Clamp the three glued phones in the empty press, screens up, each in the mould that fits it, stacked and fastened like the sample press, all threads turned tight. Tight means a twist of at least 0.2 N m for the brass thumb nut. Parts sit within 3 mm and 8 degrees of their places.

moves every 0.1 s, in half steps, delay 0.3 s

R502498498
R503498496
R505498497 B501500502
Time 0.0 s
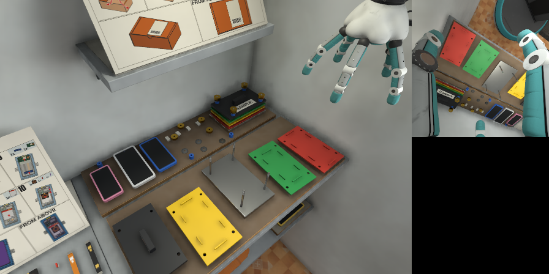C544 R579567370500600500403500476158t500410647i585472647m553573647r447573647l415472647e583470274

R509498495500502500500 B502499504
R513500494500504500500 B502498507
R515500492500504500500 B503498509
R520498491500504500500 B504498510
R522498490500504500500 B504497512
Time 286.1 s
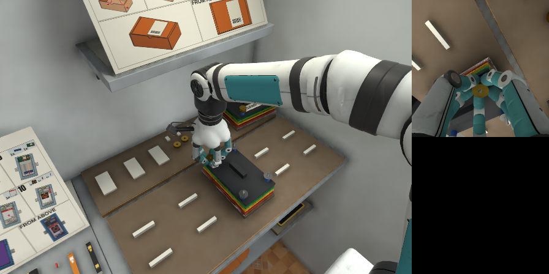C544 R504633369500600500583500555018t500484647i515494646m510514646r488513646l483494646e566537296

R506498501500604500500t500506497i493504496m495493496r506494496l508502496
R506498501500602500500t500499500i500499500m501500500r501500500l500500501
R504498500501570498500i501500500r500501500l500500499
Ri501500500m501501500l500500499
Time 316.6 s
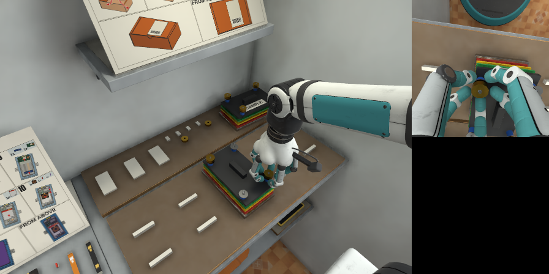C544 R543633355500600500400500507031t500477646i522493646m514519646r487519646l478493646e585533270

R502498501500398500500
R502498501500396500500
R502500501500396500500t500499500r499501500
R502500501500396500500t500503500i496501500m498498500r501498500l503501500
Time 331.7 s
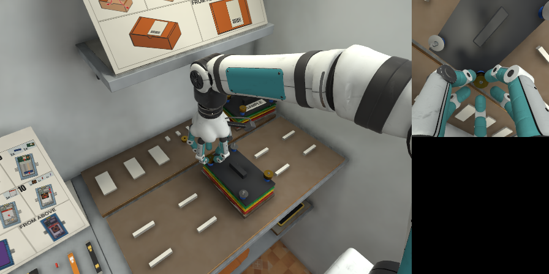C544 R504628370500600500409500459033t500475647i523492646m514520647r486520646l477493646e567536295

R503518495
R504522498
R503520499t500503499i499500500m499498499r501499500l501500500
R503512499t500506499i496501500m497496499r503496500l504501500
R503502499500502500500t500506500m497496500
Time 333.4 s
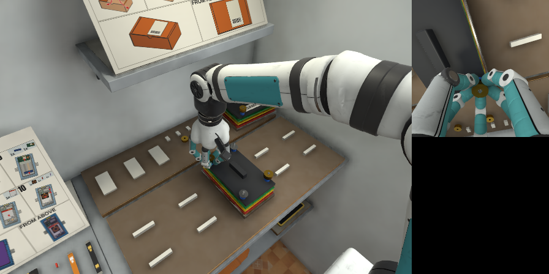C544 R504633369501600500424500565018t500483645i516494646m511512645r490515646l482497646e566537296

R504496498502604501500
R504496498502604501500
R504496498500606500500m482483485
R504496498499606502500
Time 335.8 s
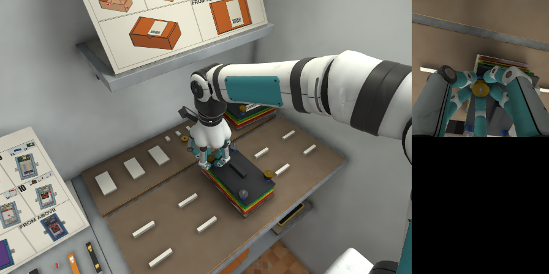C544 R504633369500600500600500500028t500478646i522493647m514517646r487518646l478494646e566537296

R503498499500396500500
R503498499498396499500
R503498499498396499500t500499500
R503498499499396502500
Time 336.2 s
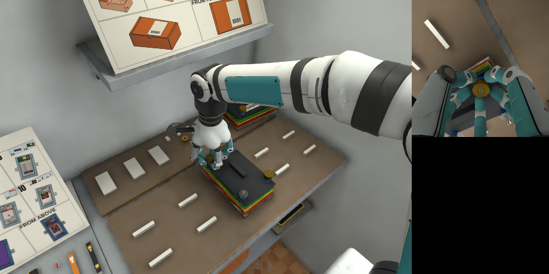C544 R504633369500600501571499570030t500477646i522493647m514518646r486519646l477493647e566537295

R503498499499396502500
R503498499500398500500
R503498499500398500500
R503498499500396500500
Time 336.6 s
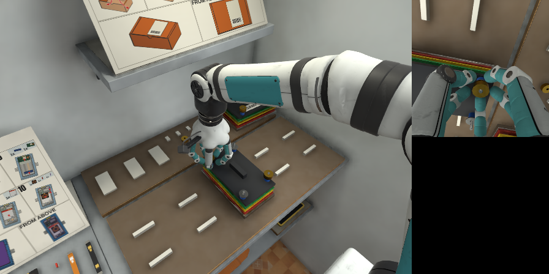C544 R504633369500600500501500600031t500476646i522493647m514519646r486519646l477493647e566537296

R503498499500396500500
R503498499500396500500
R503498499500396500500
R503498499500396500500
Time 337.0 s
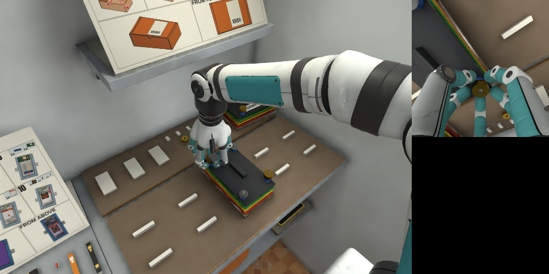C544 R504633369500600500430500572031t500476646i522493647m514519646r486519646l477493647e566537296

R503498499500396500500
R503498499500396500500
R503498499500396500500
R503498499500396500500
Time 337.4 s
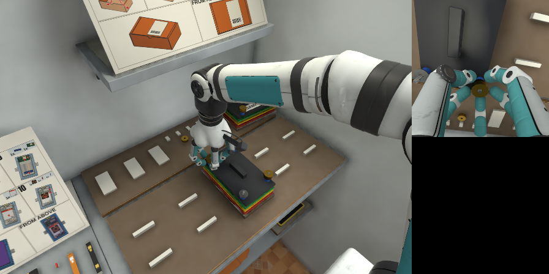C544 R504633369500600500400500502031t500476646i522493647m514519646r486519646l477493647e566537296

R503498499500396500500
R503498499500396500500
R503498499500396500500
R503496499500398500500i499500500l501500500
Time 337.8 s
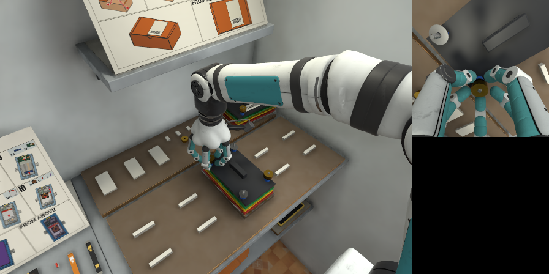C544 R504633369500600500428500431031t500476646i522493647m514519646r486519646l477493647e566537296

R503496499500398500500t500503500i496501500m498497500r502497500l504501500
R503498499500396500500t500504500i495502500m497497500l505501500
R503498499500422500500t500504500i495502500m497497500r503496500l505502500
R503498499499466502500t500504500i495502500m497496500r503496500l505502500
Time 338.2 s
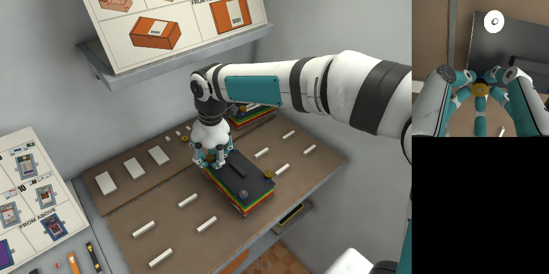C544 R504633369501600500507500400030t500477646i521493647m514518646r487519646l478493647e566537296

R503498499501492503500t500504500i499500499m497496500r503496500l501500499
Rt500499500m497496500r500499500l500500499
Rt500504498i491502496m496495497r504494496l508503496
R503500499500528500500t500511493i481505490m491488490r510487490l518506490
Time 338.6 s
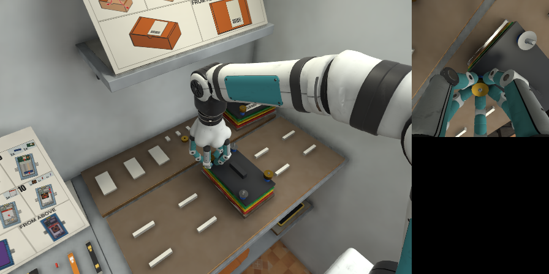C544 R504633369500600500541500409022t500481647i519495648m511515647r489515647l482494648e566537296

R503500499500570500500t500516491i476507486m488483486r514482486l523508486
R503498499500596500500r513483487l523506487
R503498499500602500500t500515491i476507485m486483486r513482486l524504485
R503498499500604500500t500517490i475508483m485483485r513480485l526504484
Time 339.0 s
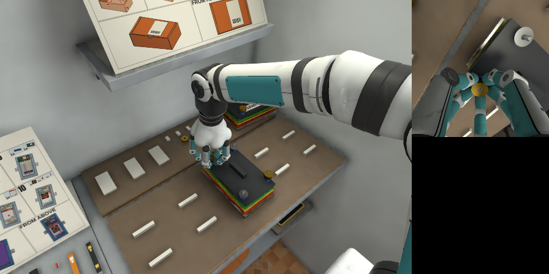C544 R504633369500600500518500402018t500482646i517495647m511513646r490514646l483496646e566537295

R503498499500604500500m484483485
R503498499500604500500r514481485
R504498500500604500500i475507484l526504484
R504498500499604502500
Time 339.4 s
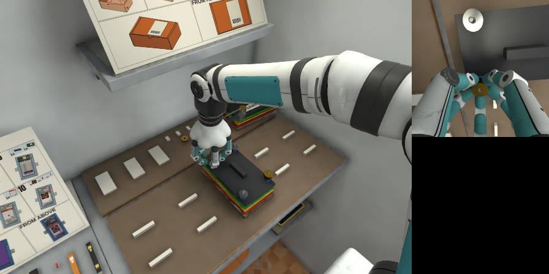C544 R504633369500600500452500412018t500482646i517495646m510513645r490513646l483496646e566537296

R506498499499604502500
R506498499500604500500
R504498498500604500500
R504498498500604500500i475506484l526503484
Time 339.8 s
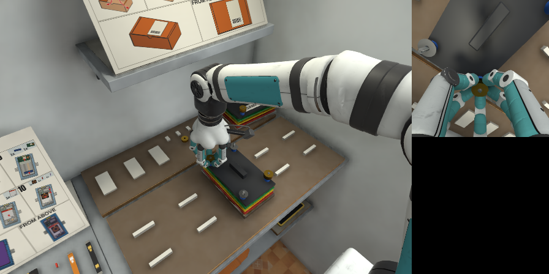C544 R504633369500600500404500471018t500482645i517496646m510513646r490513646l483496646e566537296

R504498498500604500500
R504498498500604500500
R504498498499604502500
R504498498499604502500m484483485l526502484
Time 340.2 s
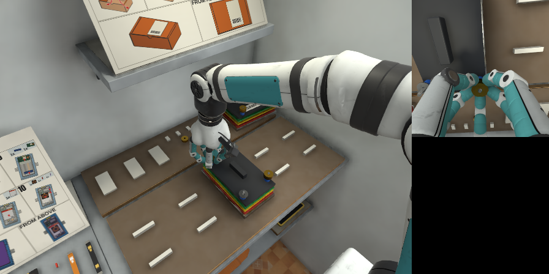C544 R504633370500600500416500555018t500482645i517496646m510513646r490513646l483496646e566537296

R504498498500604500500
R504498498500604500500
R505498496500604500500
R505498496500604500500
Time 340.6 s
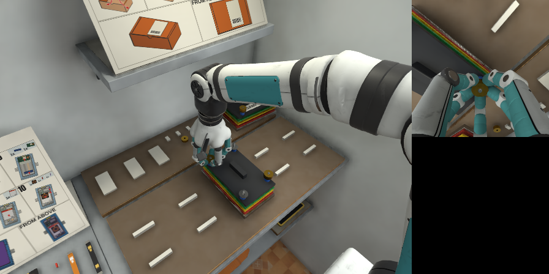C544 R504633370500600500479500598018t500482645i517496646m510513646r490513646l483495646e566537296

R502498497500604500500
R502498497502604501500
R502498497502604501500
R502498497499604502500i475505484l526501484
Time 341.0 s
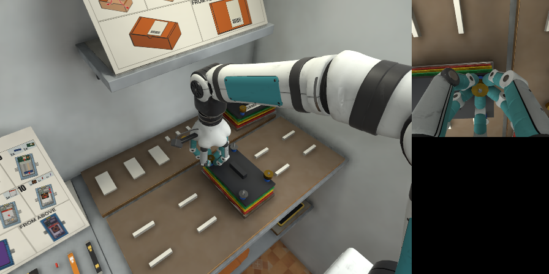C544 R504633370501600500546500589018t500482645i517496646m510513646r490513646l483495646e566537296

R502498497499604502500
R502498497500604500500
R502498497500604500500t500510495i484503492m490489492r509488492l516501492
R501498498500604500500t500502499i497501499m498498499r502498499l503500499
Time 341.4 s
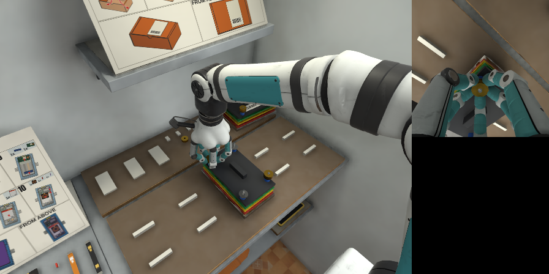C544 R504633370500600500595500531018t500482646i517496646m510513646r490513646l483495646e566537296

R501498498500592500500t500499500i500501500m500501500r500501500l499500500
R501498498500552500500i500500499r499501500
R501500498500516500500t500500499i500500499m499501499l500499499
Rt500499499i500500499m499501499r499500499l500499499
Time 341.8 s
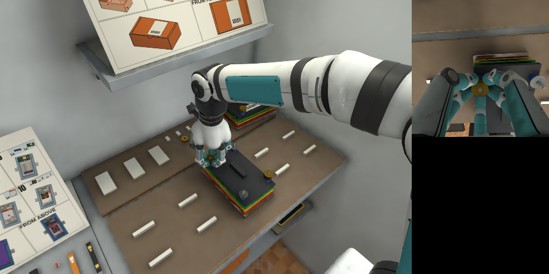C544 R504633369500600500587500450021t500481646i518495647m512514646r490515646l482495647e566537296

R503498499t500497499i502500499m500502499r498502499l498498499
Rt500497500m500502500
R503498499502488501500t500499500i502500499m500502499l498498500
R503498499502448501500i501500501m500501500l499499501
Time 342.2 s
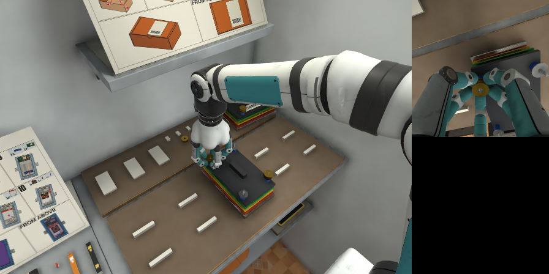C544 R504633369500600500583500444024t500479645i520494647m512516646r489515645l481495646e566537296

R503498499500410500500t500500501i502499501m501501501r499501501l498500501
R503498499498396499500m501502501r499502501l499500501
R503498499500394500500t500499501i501499500l499500500
R503498499500394500500m501501500
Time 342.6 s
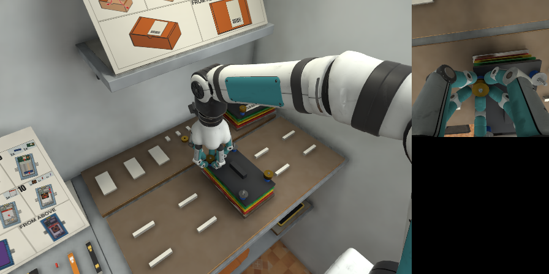C544 R504633369500600501594500467027t500478645i521494646m512517645r487517645l479493646e566537295

R503498499500394500500i500499500
R503500499500394500500t500499500
R503498499500394500500
R503498499500394500500
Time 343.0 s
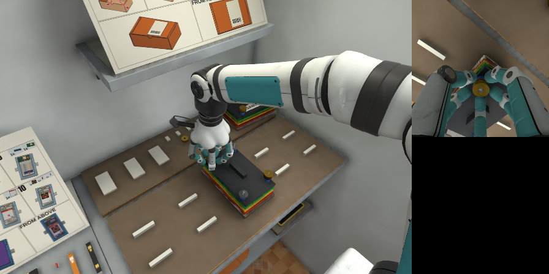C544 R504633369500600500589499545030t500477646i523494647m513519646r487519646l478493646e566537296

R503498499500394500500
R503498499500394500500
R503498499498394499500
R503500499498394499500
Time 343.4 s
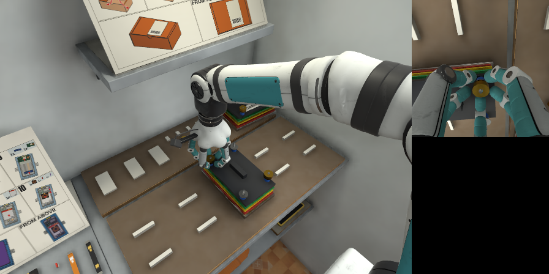C544 R504633369500600501521499598031t500476646i522493647m514519646r487519646l478493646e566537295

R502500501500394500500
R503498499500394500500
R503496499500394500500
R503498499500394500500
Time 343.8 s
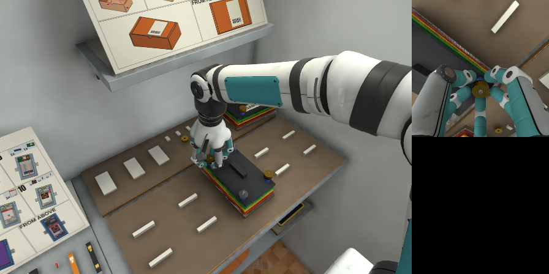C544 R504633369500600500453500588031t500476646i522493647m514519646r487519646l478493646e566537296

R503498499500394500500
R503498499500394500500
R503498499500394500500
R503498499500394500500
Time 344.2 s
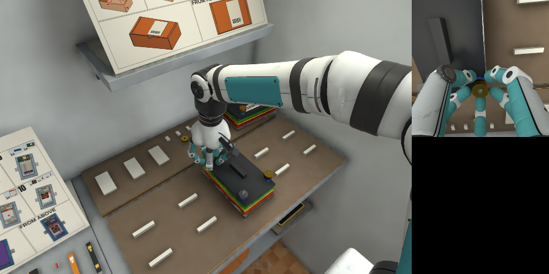C544 R504633369500600500404500528031t500476646i522493647m514519646r487519646l478493646e566537296

R503498499500394500500
R503498499500394500500
R503498499500394500500
R503498499500394500500
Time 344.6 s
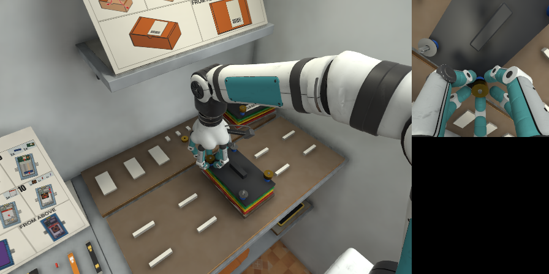C544 R504633369500600500413500451031t500476646i522493647m514519646r487519646l478493646e566537296

R503498499500394500500t500502500i497501500m499499500r501499500l502500500
R503498499500394500500t500504500i495502500m497497500r502497500l504501500
R503498499500406500500t500504500l504501500
R503498499500446500500t500504500i494502499m497496500r502497500l505501500
